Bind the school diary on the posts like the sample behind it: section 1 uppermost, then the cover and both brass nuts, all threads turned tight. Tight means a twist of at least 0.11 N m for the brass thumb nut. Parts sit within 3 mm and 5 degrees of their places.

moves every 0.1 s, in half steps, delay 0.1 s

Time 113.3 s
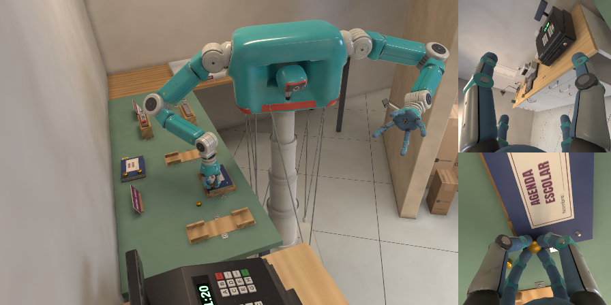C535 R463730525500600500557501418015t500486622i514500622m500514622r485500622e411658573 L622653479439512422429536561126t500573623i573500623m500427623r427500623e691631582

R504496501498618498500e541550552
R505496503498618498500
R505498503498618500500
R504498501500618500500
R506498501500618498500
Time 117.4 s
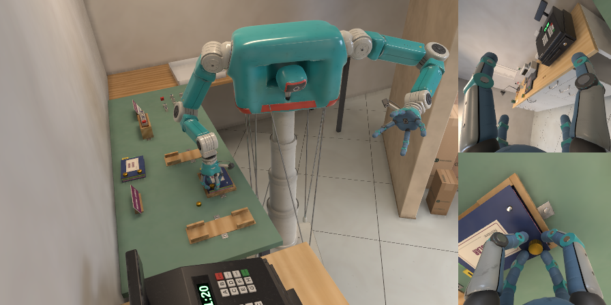C535 R464730525500600500415500447030t500479624i522500624m500522624r478500623e434677591 L622653479439512422429536561126t500573623i573500623m500427623r427500623e691631582

R498498500500500500500t500505500i495500500m500495500r505500500
R496498499500496500500t500506500i494500500m500494500r506500500
R496498499500494500500t500506500i494500500m500494500r506500500
R496498499500500500500t500506499i494500499m500493499r506500499
R498500500500506500500t500506499i494500499m500493499r506500499
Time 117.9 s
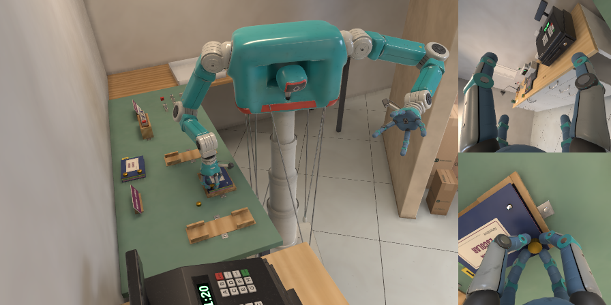C535 R463730525500600500417500445020t500484624i517500624m500517624r483500624e433677591 L622653479439512422429536561126t500573623i573500623m500427623r427500623e691631582

R500500500500508500500t500501499i494500499m500498499r501500499
R500498500500510500500t500506497i491500496m500490495r509500496
R500498500500522500500t500516490i477500485m500476484r524500485
R500500500498532500500t500525483i467500473m500465473r535500473
R500498500498536500500t500527481i465500471m500464471r536500471e521510510
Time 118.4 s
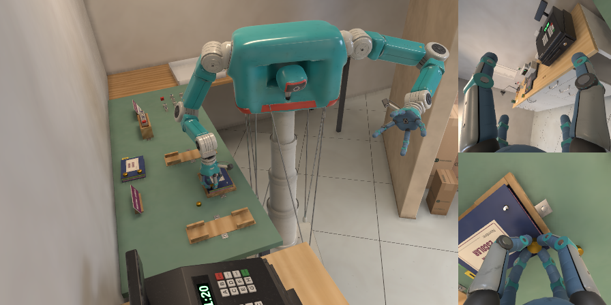C535 R463730524500600500410500457015t500486623i513500623m500515623r485500623e437679592 L622653479439512422429536561126t500573623i573500623m500427623r427500623e691632582

R500498502500540500500i467500472r536500471
R500498502500550500500t500523483i468500473r537500470
R498498502500560500500t500522484i469500475r536500471
R499498504500566500500i470500476
R499500506500568498500
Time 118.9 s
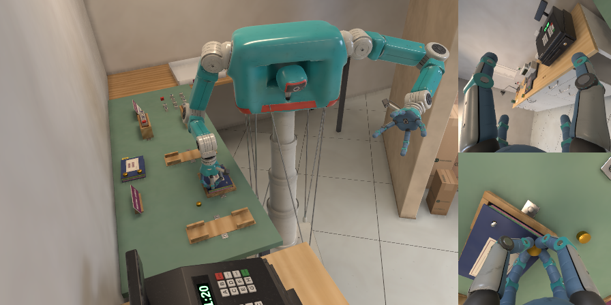C535 R463730524500600500400500499013t500489622i509500621m500515623r483500624e447683594 L622653479439512422429536561126t500573623i573500623m500427623r427500623e691632582

R501500506500568498500i472501477m499463470r538500469
R501498506500564500500i471501476m499463470e549512507
R501498506500542500500i470501475m499463470r537501470
R500500508502518500500t499519486i472501477m498462469r537501470
Rt499518487i474501479m498462469r538501470
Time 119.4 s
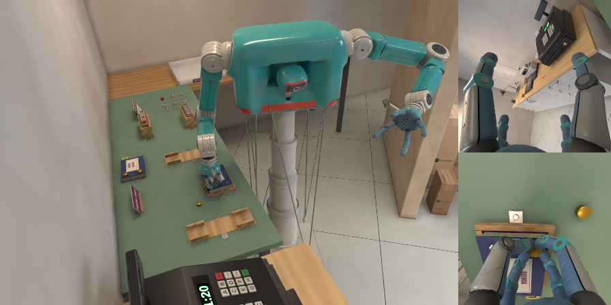C535 R463730523500600499411500545012t500492620i508500620m500517623r483500623e456686595 L622653479439512422429536561126t500573623i573500623m500427623r427500623e691632582

R498500511i474502479m498462469r538501469
Rt499514491i480501486m498469479r531501479
R498500511500496500500t500505497i492501496m499488495r512501495
R498500511500490500500t500499500i501500500m500501500r499500500
R498500511502488500500t500498500i502500500m500502500r498500500
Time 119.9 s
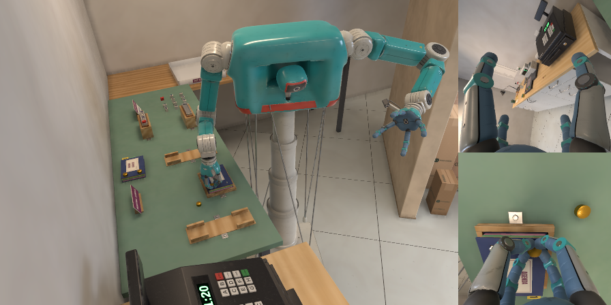C535 R463730523500600499410500543014t500490621i509500621m500518624r482500624e456685595 L622653479439512422429536561126t500573623i573500623m500427623r427500623e691632582

R498500511502486500500t500497500i503500500m500503500r497500500
R498498509502488500500t500497500i502500499m500503500r496500500
R499496504500490500500t500486501i514500500m500510499r489500500
R498496502500490500500t500479501i520500500m500512499r488500500
R498492502500488500500i520500500r491500499
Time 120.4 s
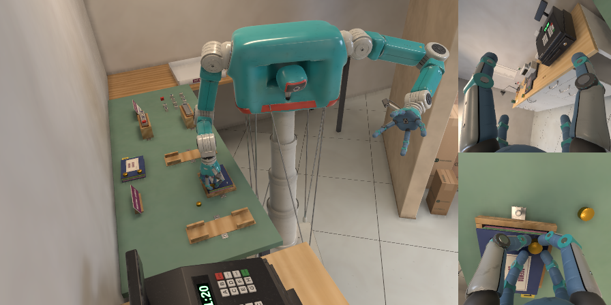C535 R463730525500600500406500533037t500476622i522500622m500526623r473500624e453685596 L622653480439512422429536561126t500573623i573500623m500427623r427500623e691632582

R498482498500486500500t500492501i510500501
R497472495500476500500i503500501m500502500
R493474489500448500500i499500501r499500500
R489482486500418502500e424476472
R486488485500402502500e414466466
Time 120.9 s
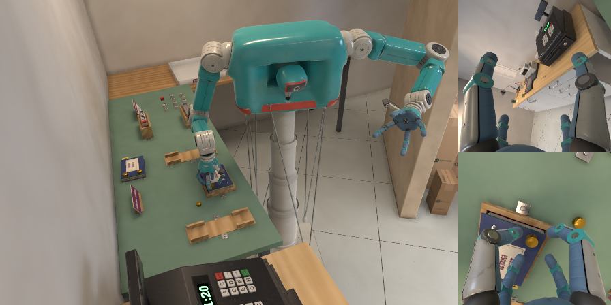C535 R461725523500600500400500494050t500468623i532500623m500532623r468500623e443682592 L622653480439512422429536561126t500573623i573500623m500427623r427500623e691632582

R488492484502400500500e420462465
R489496486502400500500e428462465
R489498488502400500500e433460466
R489498488500402500500
R491496488500402498500
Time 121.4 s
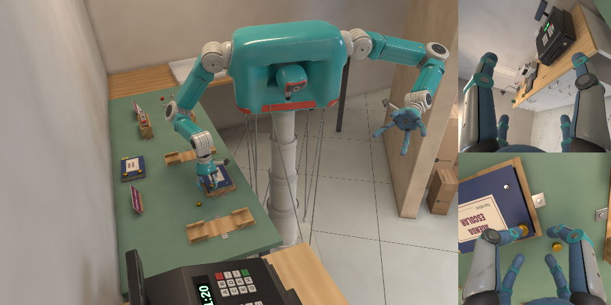C535 R458724519499600500446500416050t500468623i532500623m500532623r468500623e424671582 L622653479439512422429536561126t500573623i573500623m500427623r427500623e691631582

R491496490502402500500
R490498490502400500500
R489498488500400500500
R491496488500400500500
R491496490500400500500
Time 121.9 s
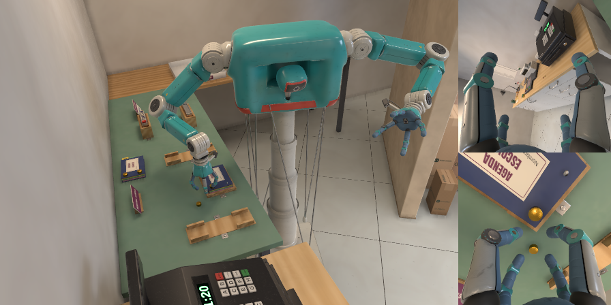C535 R456724516500600500535500406050t500468623i532500623m500532623r468500623e412659572 L622653479439512422429536561126t500573623i573500623m500427623r427500623e691631582

R491498490500400500500
R490498490502400500500
R489498488502400500500
R491498488500402500500
R491498490500402500500
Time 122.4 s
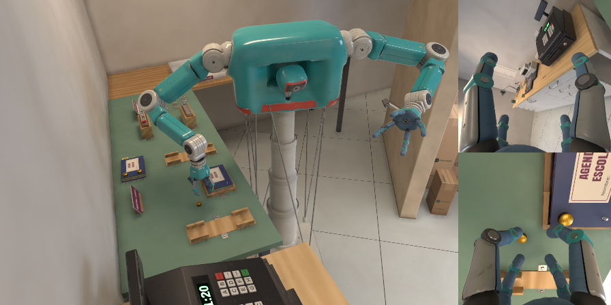C535 R454725512500600500596500472050t500468623i532500623m500532623r468500623e406649563 L622653479439512422429536561126t500573623i573500623m500427623r427500623e691632582

R490498490500400500500
R489500488500400500500
R489502488500400500500
R489502486500400500500
R489504486500400500500
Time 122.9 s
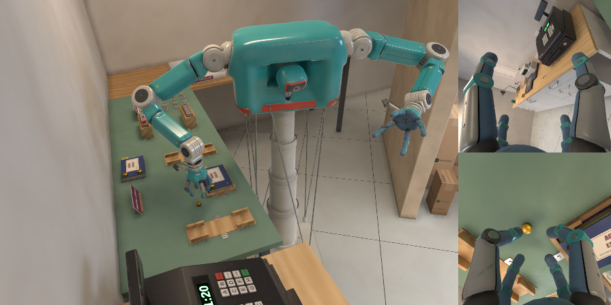C535 R451726509500600500580500560050t500468623i532500623m500532623r468500623e404641556 L622653479439512422429536561126t500573623i573500623m500427623r427500623e691632582

R491508488500402502500
R491514490500414502500
R492516494500432500500
R495510497500462500500
R498502498500486500500
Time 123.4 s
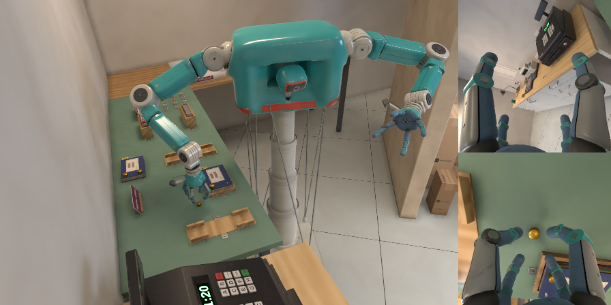C535 R449729507500600500524500597050t500468623i532500623m500532623r468500623e404638552 L622653479439512422429536561126t500573623i573500623m500427623r427500623e691632582

R500498500
hold
R500500502
R500512502
R500526502
R502530502
